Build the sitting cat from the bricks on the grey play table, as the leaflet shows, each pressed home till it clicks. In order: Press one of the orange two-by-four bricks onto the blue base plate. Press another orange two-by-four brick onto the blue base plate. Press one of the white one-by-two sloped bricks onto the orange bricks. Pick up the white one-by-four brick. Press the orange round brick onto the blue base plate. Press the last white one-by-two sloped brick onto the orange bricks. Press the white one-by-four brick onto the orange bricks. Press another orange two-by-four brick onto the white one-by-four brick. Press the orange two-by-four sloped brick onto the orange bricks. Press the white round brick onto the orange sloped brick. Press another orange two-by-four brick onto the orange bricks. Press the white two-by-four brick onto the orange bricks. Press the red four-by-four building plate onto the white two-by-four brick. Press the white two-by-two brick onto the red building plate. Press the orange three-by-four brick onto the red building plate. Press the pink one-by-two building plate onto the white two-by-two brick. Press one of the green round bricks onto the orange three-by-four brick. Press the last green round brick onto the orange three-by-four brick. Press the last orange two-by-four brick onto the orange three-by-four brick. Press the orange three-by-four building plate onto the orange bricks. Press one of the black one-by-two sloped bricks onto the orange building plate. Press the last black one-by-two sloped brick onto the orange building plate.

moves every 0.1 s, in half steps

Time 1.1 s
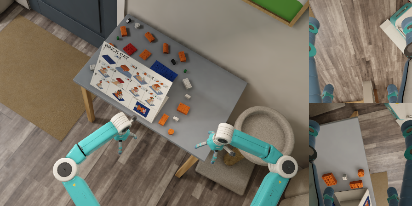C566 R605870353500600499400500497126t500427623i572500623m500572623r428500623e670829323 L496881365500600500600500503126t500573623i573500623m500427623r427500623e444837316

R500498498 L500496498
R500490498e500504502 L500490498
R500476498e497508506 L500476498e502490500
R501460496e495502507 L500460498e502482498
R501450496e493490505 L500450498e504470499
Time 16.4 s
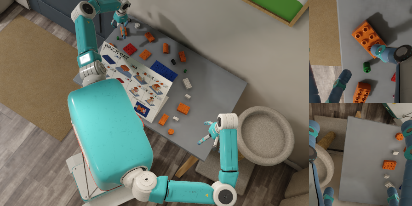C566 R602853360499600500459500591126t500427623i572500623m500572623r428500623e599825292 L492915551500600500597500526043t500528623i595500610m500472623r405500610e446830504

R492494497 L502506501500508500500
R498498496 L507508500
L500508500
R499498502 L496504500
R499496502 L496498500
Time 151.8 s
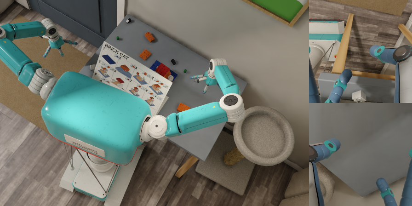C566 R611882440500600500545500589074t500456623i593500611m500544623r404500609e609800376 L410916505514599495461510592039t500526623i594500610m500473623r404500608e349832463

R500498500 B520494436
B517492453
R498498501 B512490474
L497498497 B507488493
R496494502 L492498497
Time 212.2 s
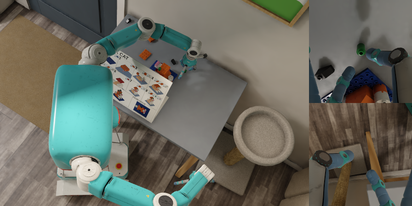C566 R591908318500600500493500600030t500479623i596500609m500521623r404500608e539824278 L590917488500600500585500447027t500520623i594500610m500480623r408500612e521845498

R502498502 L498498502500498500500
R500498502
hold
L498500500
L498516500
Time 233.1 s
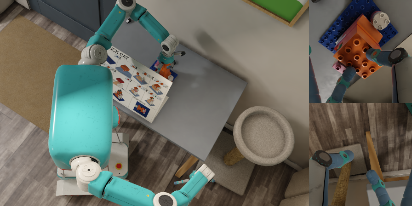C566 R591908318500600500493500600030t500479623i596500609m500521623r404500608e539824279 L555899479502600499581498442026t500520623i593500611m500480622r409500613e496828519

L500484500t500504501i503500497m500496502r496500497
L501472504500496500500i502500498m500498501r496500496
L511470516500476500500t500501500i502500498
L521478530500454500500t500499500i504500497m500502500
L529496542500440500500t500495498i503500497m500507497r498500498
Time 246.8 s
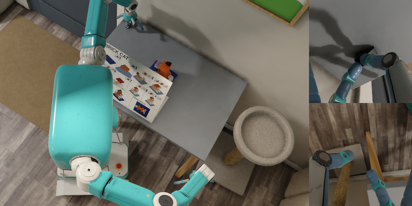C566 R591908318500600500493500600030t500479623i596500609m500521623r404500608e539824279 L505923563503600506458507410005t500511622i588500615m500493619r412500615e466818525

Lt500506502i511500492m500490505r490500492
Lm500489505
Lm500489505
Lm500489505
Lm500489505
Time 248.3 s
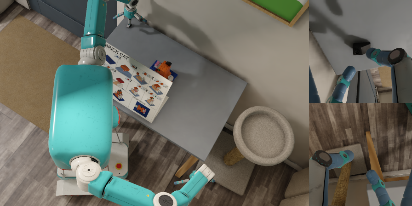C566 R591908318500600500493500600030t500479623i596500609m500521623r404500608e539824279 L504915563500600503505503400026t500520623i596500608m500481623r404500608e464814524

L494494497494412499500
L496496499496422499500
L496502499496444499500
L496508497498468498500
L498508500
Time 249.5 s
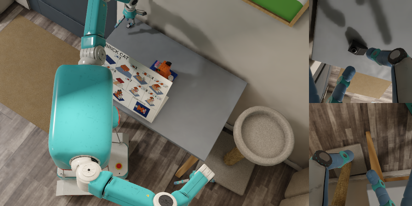C566 R591908318500600500493500600030t500479623i596500609m500521623r404500608e539824279 L504917562501600500556500417026t500520623i596500608m500480623r404500608e464816525

L500506502508488491500
L497508504511480486500
L499512504516474480500
L499520504515476482500i501500499
L499524504510482488500t500495500i502500498m500505500
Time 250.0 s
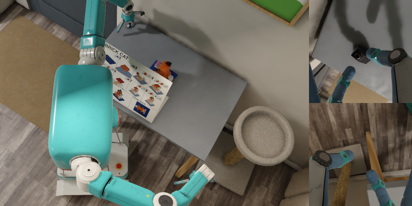C566 R591908318500600500493500600030t500479623i596500609m500521623r404500608e539824279 L504921563513598513571500429026t500520623i594500610m500480623r404500608e462814524

L501526504505490495500t500494500i502500498m500506500
L499524506t500494500
L499516504t500494500m500506500
Lt500494500m500506500
L502500502t500499500m500504500
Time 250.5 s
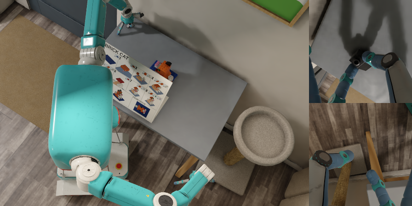C566 R591908318500600500493500600030t500479623i596500609m500521623r404500608e539824279 L504925563515598516573500431013t500512624i593500611m500486625r404500608e463816525

Lt500488493i502500498m500518489r502500502
L502498502t500479485i499500501m500530476r504500503
L502484500t500478484i496500503m500531475r505500504
L505468495498504500500t500478485i495500504m500531477r505500504
L518456469500516500500i495500504r505500504
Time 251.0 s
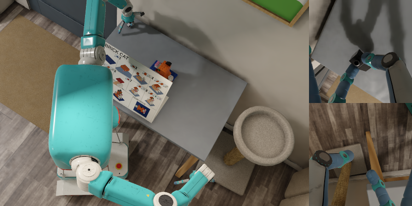C566 R591908318500600500493500600030t500479623i596500609m500521623r404500608e539824279 L505921562515598515571500429009t500511623i589500615m500488623r409500612e462814524

L531454438500526502500t500483490i495500504m500524484r505500504
L542458420498536502500t500487493m500520488r506500504
L548464411498540500500r506500504
L548466407500542500500r506500503
L551466405500544500500m500519489r506500503
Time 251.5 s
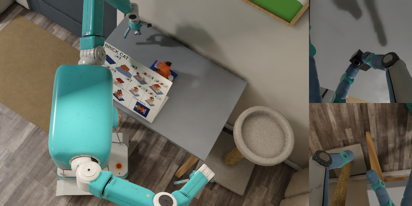C566 R591908318500600500493500600030t500479623i596500609m500521623r404500608e539824279 L518911539519598509541500409010t500512623i585500618m500488623r417500618e459807522

L550468407498544500500r506500503
L548468407498542500500
L549468405500542500500r504500502
L548468407500542500500
L550466407498542500500
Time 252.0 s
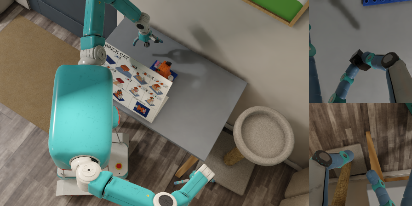C566 R591908318500600500493500600030t500479623i596500609m500521623r404500608e539824279 L530903516520598502505500400010t500512623i585500618m500488623r423500621e462808522

L550468407498542500500
L550468407500544500500
L550468407500544500500
L548468407498542500500t500487493m500518490r501500501e561530498
L548470407498542498500
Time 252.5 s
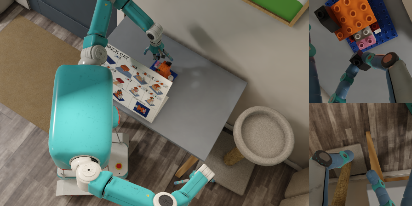C566 R591908318500600500493500600030t500479623i596500609m500521623r404500608e539824279 L546894487519598492461500408010t500512623i585500618m500488623r424500621e474816524

L548474411500540498500
L542482422500536500500
L527498448500524500500
L510514475500512500500
L501514492
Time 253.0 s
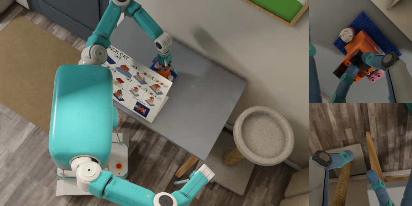C566 R591908318500600500493500600030t500479623i596500609m500521623r404500608e539824279 L554894473516598488441500420010t500511623i585500618m500488623r424500622e489823521

hold
L500500500
hold
L498498502
hold
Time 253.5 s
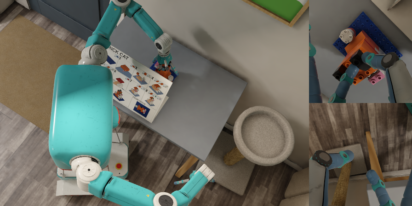C566 R591908318500600500493500600030t500479623i596500609m500521623r404500608e539824279 L554895473517598488441500419010t500511623i585500618m500488623r424500622e489824521

hold
hold
L496498499
L496500497
L498502498
L498504500
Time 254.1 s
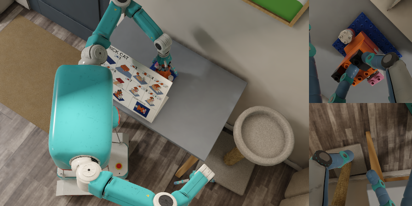C566 R591908318500600500493500600030t500479623i596500609m500521623r404500608e539824279 L554895472517598488441500419010t500511623i585500618m500488623r424500622e489824521

L498504502
L498504500
hold
L498500500
hold
Lt500486492m500520488
L498500500t500483490m500524484
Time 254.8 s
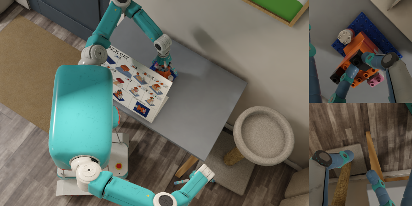C566 R591908318500600500493500600030t500479623i596500609m500521623r404500608e539824279 L554896472517598488441500419010t500511623i585500618m500488623r424500622e489825521

L498506500t500481488m500527481
L498512500t500478486m500530478
L498514500t500476483m500533474
L498512500t500475482m500534472
L498514500m500535471
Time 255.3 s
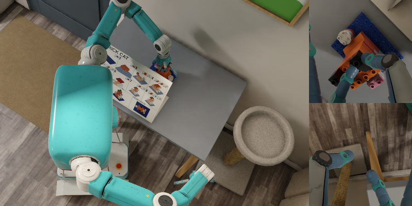C566 R591908318500600500493500600030t500479623i596500609m500521623r404500608e539824279 L554898472517598488441500419009t500510623i585500618m500488623r424500622e490825521

Lt500475482
Lt500474481m500536469
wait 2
L498506502t500486492m500521487
L498502502t500501500m500501500
L500500500t500501500m500499500
Lt500502500m500498500
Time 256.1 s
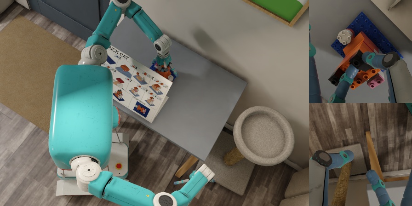C566 R591908318500600500493500600030t500479623i596500609m500521623r404500608e539824279 L554897472517598488441500419013t500513623i585500618m500487623r424500622e490825521

L498498500t500503499m500497499
L498492500t500506500i503500498m500494500r494500497
L498478500t500507500i506500496m500494500r488500493
L500460498t500505500i508500494
L509434493t500502500i507500494m500498500r489500493
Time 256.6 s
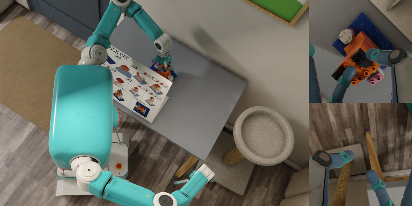C566 R591908318500600500493500600030t500479623i596500609m500521623r404500608e539824279 L554895472517598488441500419025t500519623i588500615m500481623r417500618e489824521

L521420481502500502500i506500495r490500493
L552448456507500507500i503500497r492500494
L581492431508500512500i506500495r494500495e620530441
L595514421510500514500i503500497
L595520421510500514500i503500497
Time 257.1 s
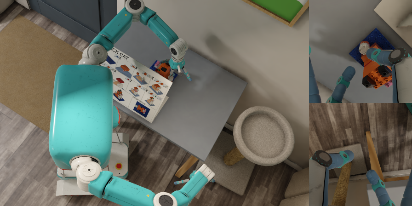C566 R592908318500600500494500600030t500479623i596500609m500521623r404500608e539824279 L570885459509599493441500420027t500520623i594500611m500480623r405500609e511827510

L586524425510500512500i503500497
L576524434509500508500i502500498
L557518451507500505500i502500498
L533510471504500503500
L514502488502500500500i502500498
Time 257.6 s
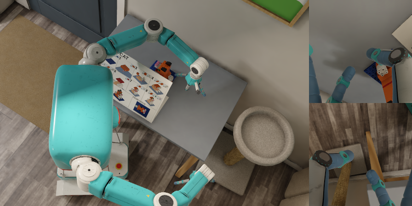C566 R591908318500600500493500600030t500479623i596500609m500521623r404500608e539824279 L588891444500600500441500419027t500520623i592500613m500480623r404500609e531833487

L503498496i505500496
hold
hold
L489492514500498500500t500509500m500491500
L480486531500496500500t500517500m500483500
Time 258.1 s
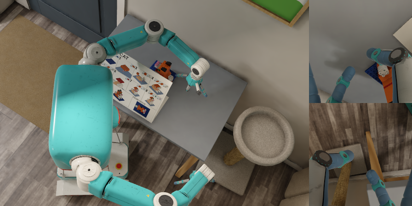C566 R591908318500600500493500600030t500479623i596500609m500521623r404500608e539824279 L588890444500600500441500419030t500522623i596500609m500479623r404500609e531832488

L464478555498494500500t500520500m500479500
L450470577498492500500
L438464591500490500500
L431466596500490500500
L425472595500488500500m500499500
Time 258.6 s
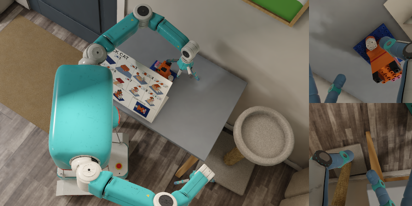C566 R591908318500600500493500600030t500479623i596500609m500521623r404500608e539824279 L575883465501600500448500415070t500542623i596500609m500459623r404500609e515827506

L419480592500488502500
L412488588500490502500
L409494584500490500500
L405498579500488500500
L403502579500488502500
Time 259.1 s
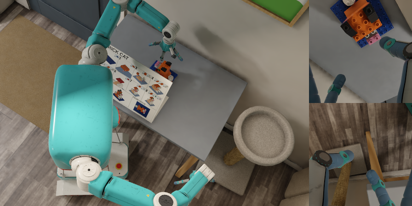C566 R591908318500600500493500600030t500479623i596500609m500521623r404500608e539824279 L553881487501600500456500410070t500542623i596500609m500458623r404500609e486818521

L403504579500490502500
L403504579500490500500
L403504579500488500500
L404502577500488502500
L408502574500490502500e417460478
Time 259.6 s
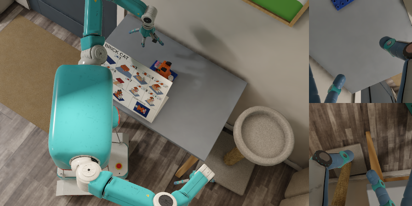C566 R591908318500600500493500600030t500479623i596500609m500521623r404500608e539824279 L527882508500600500466500406070t500542623i596500609m500458623r404500609e457803520

L417502567500492500500e431468476
L441502549500494500500
L462500532502496500500
L483498513
hold
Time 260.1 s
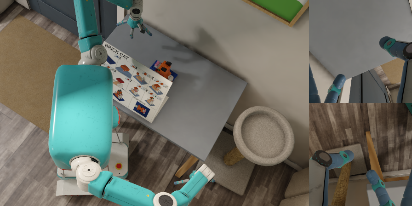C566 R591908318500600500493500600030t500479623i596500609m500521623r404500608e539824279 L510883522501600500472500404070t500542623i596500609m500458623r404500609e446797516

hold
L500498500
hold
hold
hold
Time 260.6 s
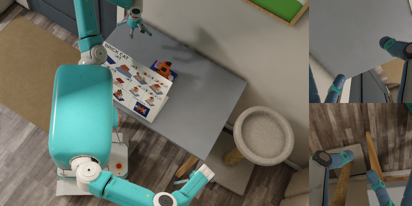C566 R591908318500600500493500600030t500479623i596500609m500521623r404500608e539824279 L510883522500600500472500404070t500542623i596500609m500458623r404500609e446797516

hold
hold
hold
hold
hold
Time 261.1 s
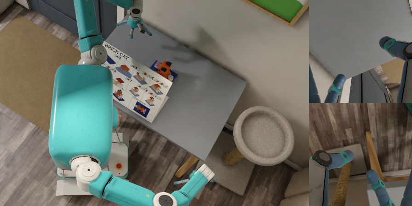C566 R591908318500600500493500600030t500479623i596500609m500521623r404500608e539824279 L510883522500600500472500404070t500542623i596500609m500458623r404500609e446797516

done
